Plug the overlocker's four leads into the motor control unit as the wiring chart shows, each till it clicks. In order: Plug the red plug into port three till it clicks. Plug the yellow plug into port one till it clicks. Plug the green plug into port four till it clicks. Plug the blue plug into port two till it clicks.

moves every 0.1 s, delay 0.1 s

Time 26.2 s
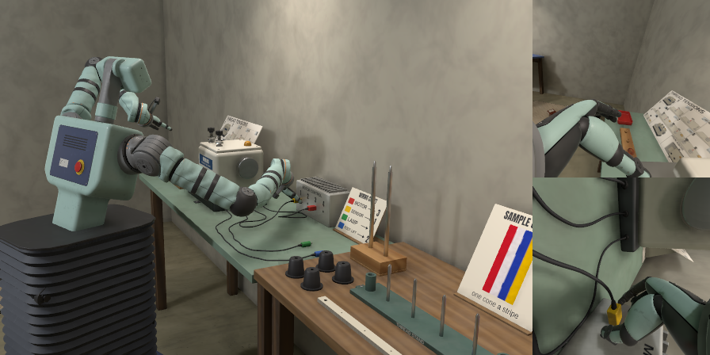C514 R531647753564573523460506591029t514511604i513568606m505536559e483621657 L400586798567551554564499423080t513510603i518411604m503411605e337528794

R496493497t499502500i500499500
R491483492m500500501
R488478483e501495483
R489480470
R493485460
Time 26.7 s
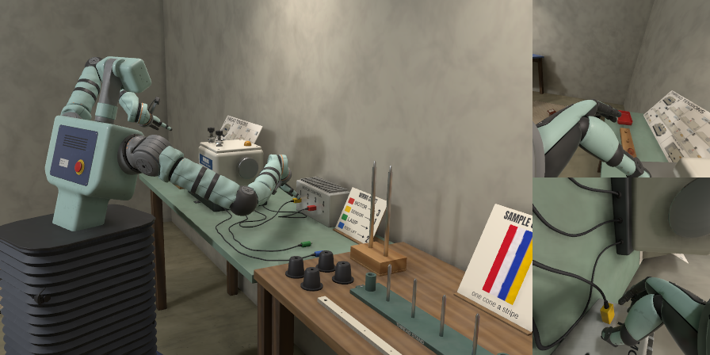C514 R527640747565573524460506592027t513512604i513567606m505536562e483618648 L400586798567551554564499423080t513510603i518411604m503411605e337528794

R498493453
R501499450501499501500
R501500450e485491457
R501500450501500500500e482493460
R501501449501500500500e480493462
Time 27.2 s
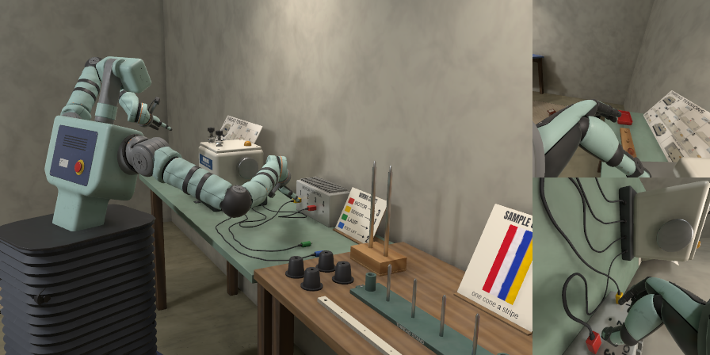C514 R527638721564572525459504591027t513512604i513567606m505536562e476612623 L400586798567551554564499423080t513510603i518411604m503411605e337528794

R502501449501499501500e479496466
R502500449
R502501450501500500500
R501502450501500500500
R501505450501499500500
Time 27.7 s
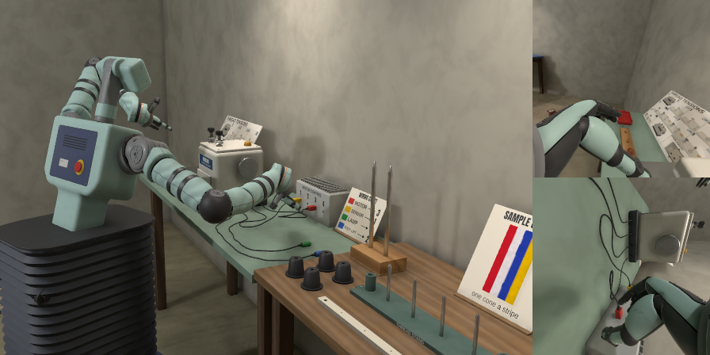C514 R528639694563572528458501591027t513512604i513567606m505536562e462612605 L400586798567551554564499423080t513510603i518411604m503411605e337528794

R502508452
R502511457
R501513463500500501500
R500513469
R500511475
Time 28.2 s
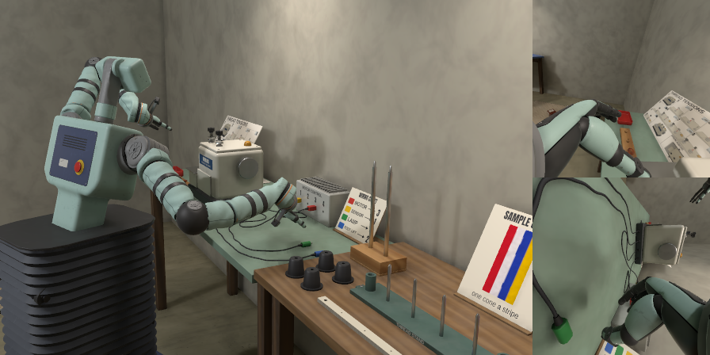C514 R529646669562572530456500590027t513512604i513567606m505536562e451617599 L400586798567551554564499423080t513510603i518411604m503411605e337528794

R500509480
R500506485
R499503491
hold
hold
